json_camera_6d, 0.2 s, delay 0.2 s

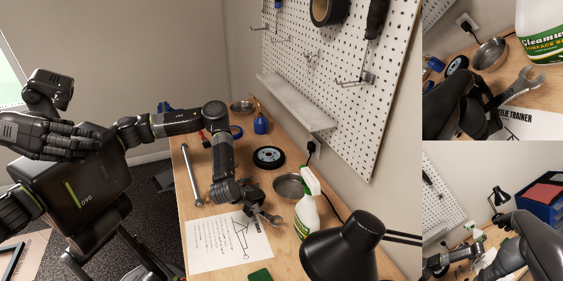R -267 -20 550, 61 4 79, 76 28 -59, 96, tips 15 -12 123, 21 106 124, 4 106 125, -13 107 122, -28 104 102. L 160 250 959, 19 77 61, -69 55 -48, 6, tips 18 -32 107, 18 -61 109, 7 -44 65, -10 -41 58, -21 -41 53. Camera 821, -13 -82 -56
{"right": {"position": [-0.267, -0.020, 0.550], "rotation": [0.247, -0.959, -0.138, 0.755, 0.280, -0.593], "gripper": 0.096, "thumb": [0.015, -0.012, 0.123], "index": [0.021, 0.106, 0.124], "middle": [0.004, 0.106, 0.125], "ring": [-0.013, 0.107, 0.122], "little": [-0.028, 0.104, 0.102]}, "left": {"position": [0.160, 0.250, 0.959], "rotation": [0.698, 0.327, -0.637, -0.690, 0.546, -0.475], "gripper": 0.006, "thumb": [0.018, -0.032, 0.107], "index": [0.018, -0.061, 0.109], "middle": [0.007, -0.044, 0.065], "ring": [-0.010, -0.041, 0.058], "little": [-0.021, -0.041, 0.053]}}

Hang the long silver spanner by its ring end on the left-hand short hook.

{"right": {"position": [-0.266, -0.020, 0.550], "rotation": [0.247, -0.959, -0.138, 0.755, 0.279, -0.593], "gripper": 0.096, "thumb": [0.015, -0.012, 0.123], "index": [0.021, 0.106, 0.124], "middle": [0.004, 0.106, 0.125], "ring": [-0.013, 0.107, 0.122], "little": [-0.028, 0.104, 0.102]}, "left": {"position": [0.153, 0.164, 0.953], "rotation": [0.614, 0.446, -0.651, -0.773, 0.509, -0.380], "gripper": 0.000, "thumb": [0.018, -0.034, 0.105], "index": [0.019, -0.055, 0.106], "middle": [0.007, -0.044, 0.066], "ring": [-0.010, -0.042, 0.059], "little": [-0.021, -0.041, 0.053]}}
